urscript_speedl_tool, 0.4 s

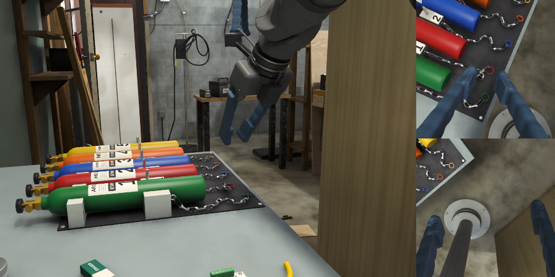R 92 -54 1095, 0 100 0, 24 0 97, 124. L 50 158 724, -29 82 50, 86 0 50, 26. Camera 1089, 0 23 97, 100 2 0

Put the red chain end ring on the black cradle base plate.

halt
